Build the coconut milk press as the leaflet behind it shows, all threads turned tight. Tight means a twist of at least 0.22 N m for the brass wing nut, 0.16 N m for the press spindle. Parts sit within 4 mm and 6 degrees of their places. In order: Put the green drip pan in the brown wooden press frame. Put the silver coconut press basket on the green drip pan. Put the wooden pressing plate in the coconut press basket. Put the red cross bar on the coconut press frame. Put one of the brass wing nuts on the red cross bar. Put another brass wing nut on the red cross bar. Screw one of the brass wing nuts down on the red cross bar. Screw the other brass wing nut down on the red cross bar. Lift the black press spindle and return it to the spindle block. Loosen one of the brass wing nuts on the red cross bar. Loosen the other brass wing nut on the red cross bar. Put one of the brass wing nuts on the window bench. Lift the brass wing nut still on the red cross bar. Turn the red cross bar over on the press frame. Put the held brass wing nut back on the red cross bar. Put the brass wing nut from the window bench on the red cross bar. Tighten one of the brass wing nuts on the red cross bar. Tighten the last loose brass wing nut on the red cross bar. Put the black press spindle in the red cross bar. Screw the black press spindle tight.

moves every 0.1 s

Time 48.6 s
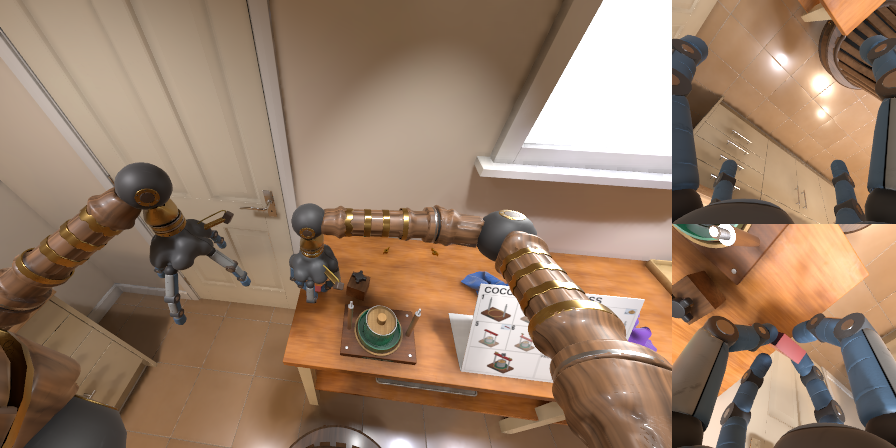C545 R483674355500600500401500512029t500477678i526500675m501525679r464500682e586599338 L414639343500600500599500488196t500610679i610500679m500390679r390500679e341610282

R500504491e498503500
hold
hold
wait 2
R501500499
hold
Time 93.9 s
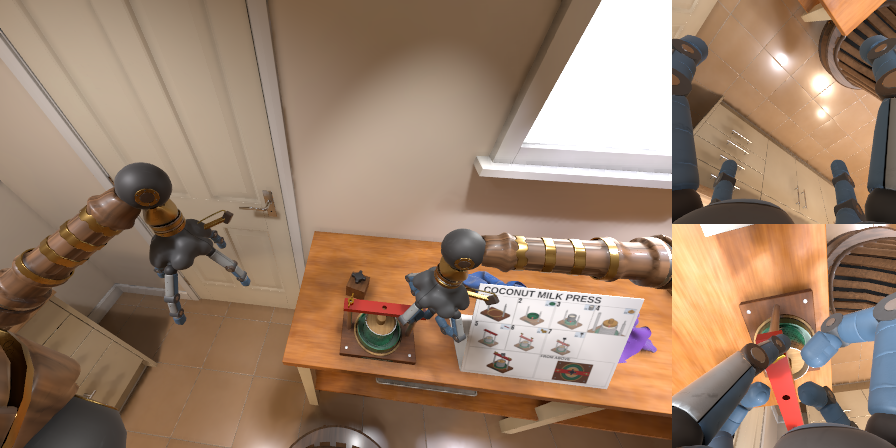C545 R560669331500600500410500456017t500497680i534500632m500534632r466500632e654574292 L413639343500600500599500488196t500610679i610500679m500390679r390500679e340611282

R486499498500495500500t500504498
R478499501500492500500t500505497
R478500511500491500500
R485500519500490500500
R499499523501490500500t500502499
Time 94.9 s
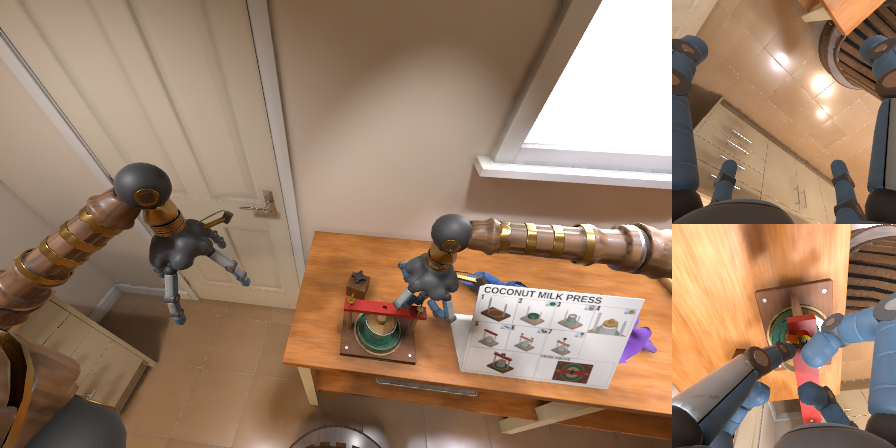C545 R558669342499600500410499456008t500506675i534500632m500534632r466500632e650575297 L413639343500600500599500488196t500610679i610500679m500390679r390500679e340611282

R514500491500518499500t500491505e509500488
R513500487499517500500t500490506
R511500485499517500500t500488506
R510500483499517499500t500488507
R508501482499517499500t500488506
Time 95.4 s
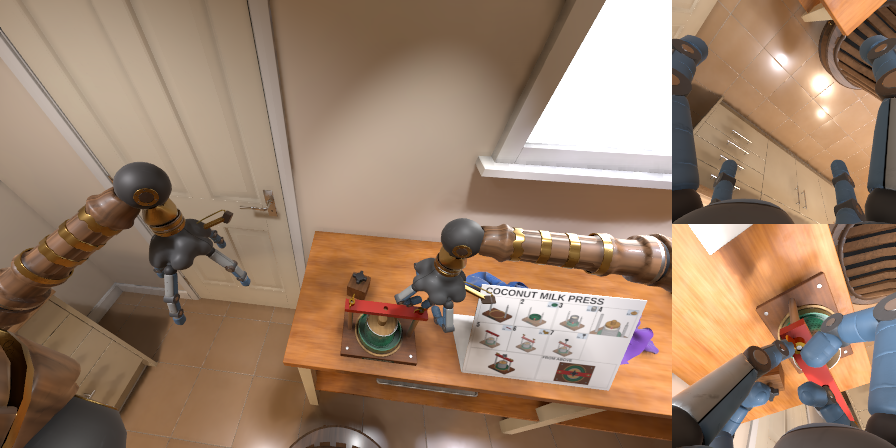C545 R562669338499600501401499488011t500504677i534500632m500534632r466500632e654577291 L414639342500600500599500488196t500610679i610500679m500390679r390500679e341610281

R505500485500515499500t500487507
R504501487499508499500t500489505
Rt500486507
hold
Rt500485507
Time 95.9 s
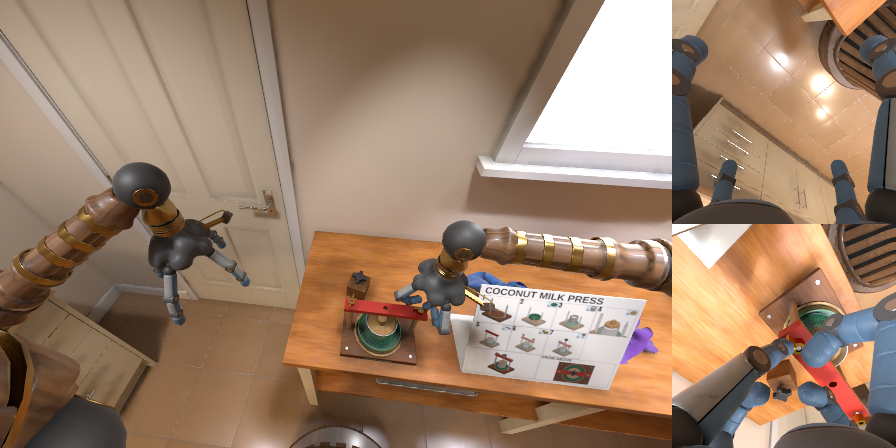C545 R562669337499600501400499499012t500503677i534500632m500534632r466500632e655579289 L414639342500600500599500488196t500610679i610500679m500390679r390500679e341610281

R504501490t500485507
R503501493t500485507
R502501497t500486507
R501500499
R500496501t500493503
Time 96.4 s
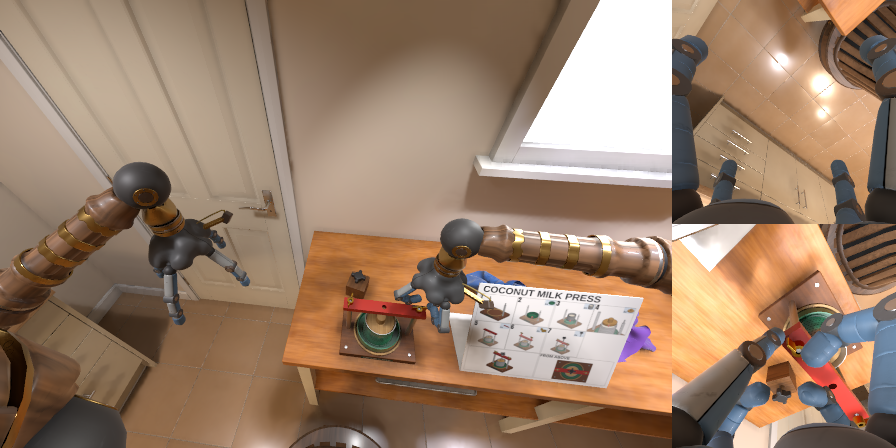C545 R562669338500600500400500498027t500488684i534500632m500534632r466500632e653579291 L413638343500600500599500488196t500610679i610500679m500390679r390500679e340610282

R499488502t500509496
R497479501500498500500t500512494
R488469501500493500500t500512494e494479512
R476466501500488500500
R460470503500482500500t500502499
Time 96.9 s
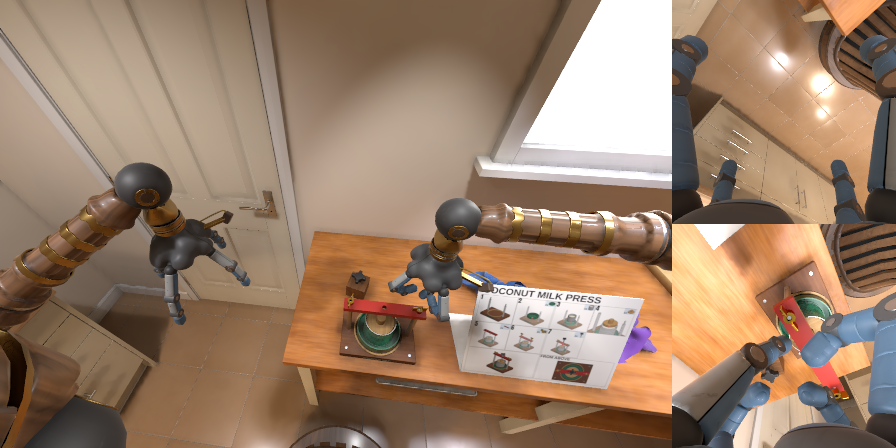C545 R554655340500600500401500484016t500499679i534500632m500534632r466500632e650571297 L413639343500600500599500488196t500610679i610500679m500390679r390500679e340610282

R447479505500480500500
R440492506500482500500e452497552
R438503506500485500500e447504550
R438510506500486500500e446511545
R442512504500487501500e446511538
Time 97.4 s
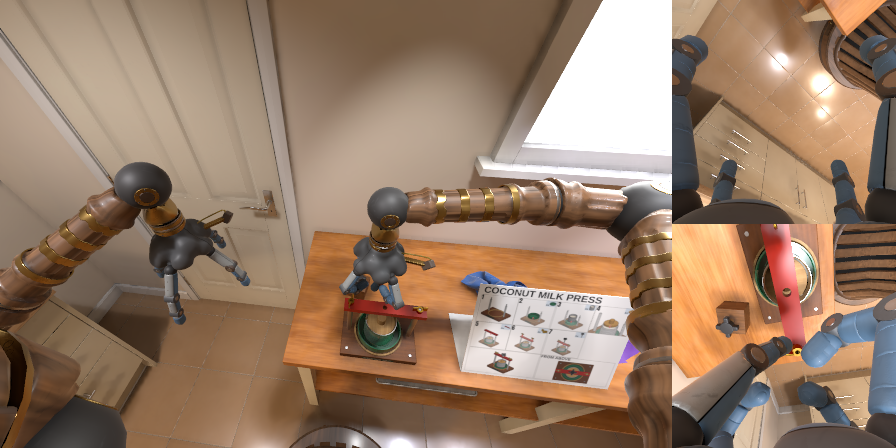C545 R520654344501600499411501454015t500500679i534500632m500534632r466500632e625570324 L413639343500600500599500488196t500610679i610500679m500390679r390500679e340610282

R449513503500489501500e454512529
R460513503501491501500e461511521
R474512502501493501500
R487509501501495501500
R496504500
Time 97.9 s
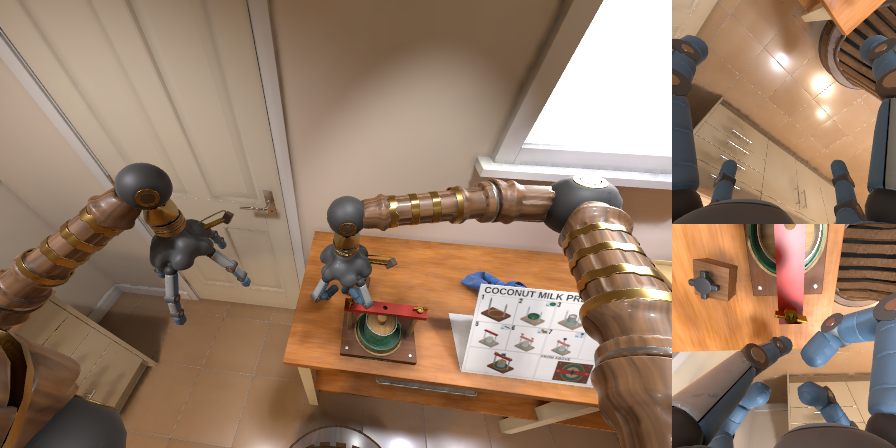C545 R504660346501600500419501441015t500500678i534500632m500534632r466500632e606575335 L414639343500600500599500488196t500610679i610500679m500390679r390500679e341610282

hold
hold
hold
R501508499
R501516499
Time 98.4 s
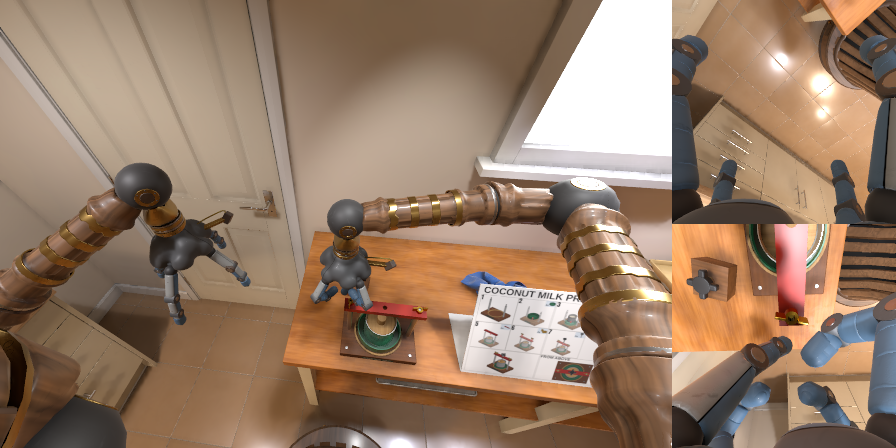C545 R504663346500600500419500442015t500500679i534500632m500534632r466500632e606577335 L414639343500600500599500488196t500610679i610500679m500390679r390500679e341611282

R501517499
R503514500
R512507504500500501500
R520501507e517498492
R524499500e519494491
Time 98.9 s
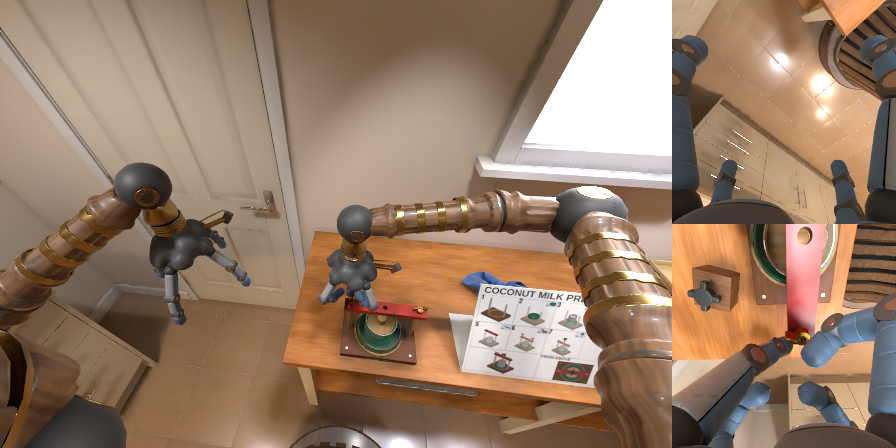C545 R509668348499600500419499442014t500501678i534500632m500534632r466500632e610580332 L414639343500600500599500488196t500610679i610500679m500390679r390500679e341610282

R524500489
R516500480t500499501
R505499475
R492499477
R482500483
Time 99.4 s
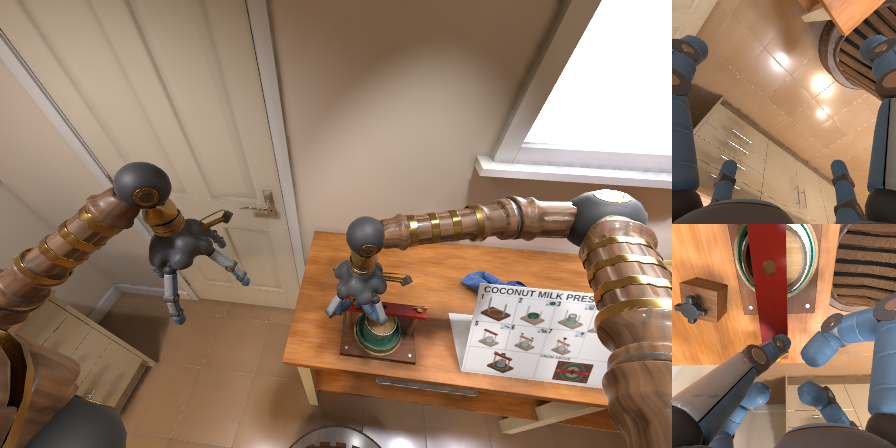C545 R511668338499600500419500442018t500497680i534500632m500534632r466500632e615579330 L413638343500600500599500488196t500610679i610500679m500390679r390500679e340610282

R476500494
R477500506t500503498
R485499517t500504498e483499508
R495499523t500503498e492496504
R509500523
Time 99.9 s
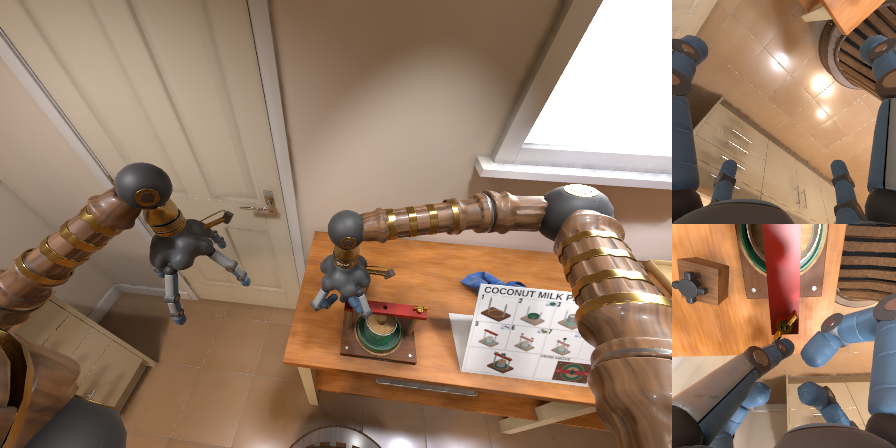C545 R504668345500600500419500442011t500504676i534500632m500534632r466500632e606580335 L414639343500600500599500488196t500610679i610500679m500390679r390500679e341610282

R520501517t500498501
R525500505t500495503
R525500493
R518500482t500494503
R508500475t500496502
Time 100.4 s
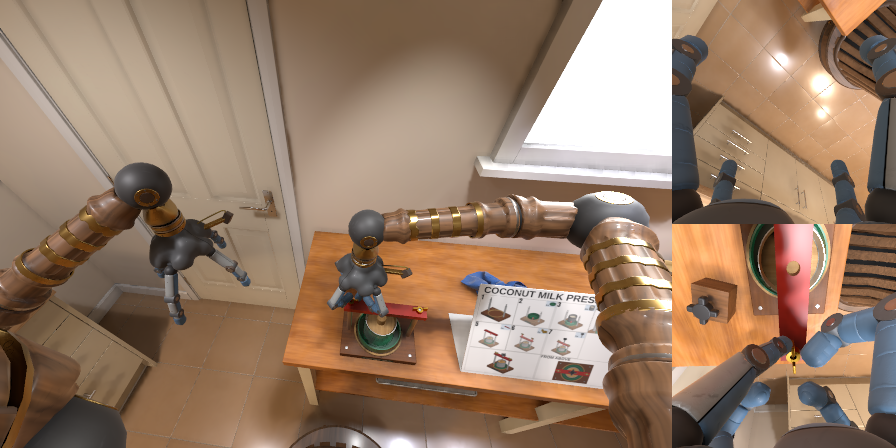C545 R514668345499600500419499442015t500500679i534500632m500534632r466500632e616580329 L414639343500600500599500488196t500610679i610500679m500390679r390500679e340610282

R495499475e494500503
R484499480e484500509
R477500492t500502499
R476500503t500504498
R483499515t500505498
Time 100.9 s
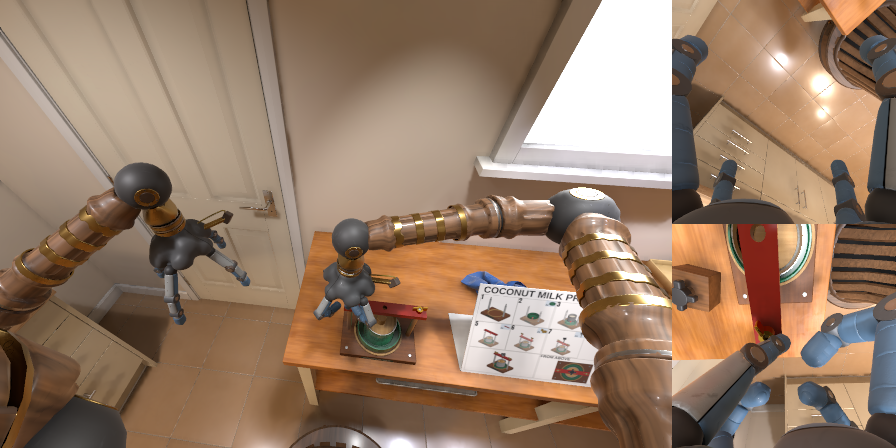C545 R504668339500600500419500442016t500498679i534500632m500534632r466500632e608581333 L413639343500600500599500488196t500610679i610500679m500390679r390500679e340610282

R492499523
R506500524t500501500
R517501519t500499500
R524500508t500499500e517494492
R526500496
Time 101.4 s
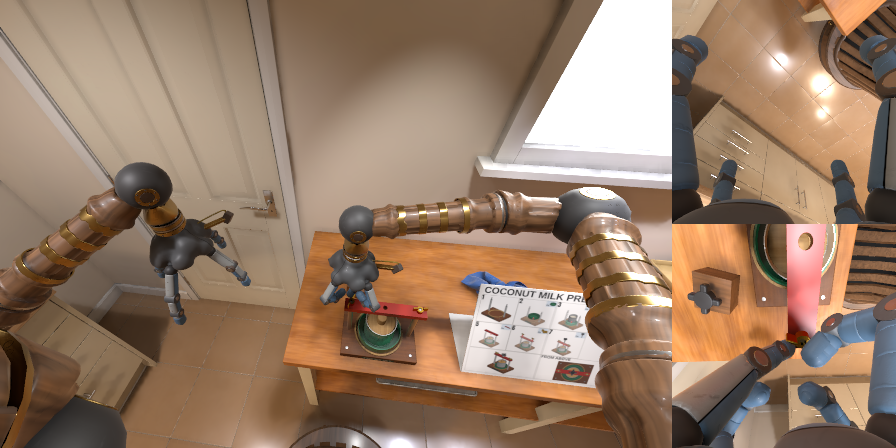C545 R510668348499600500419499442010t500504676i534500632m500534632r466500632e611580332 L414639343500600500599500488196t500610679i610500679m500390679r390500679e341610282

R520499484t500494503
R511499476t500494503
R498500475t500495502
R487500479
R479500488
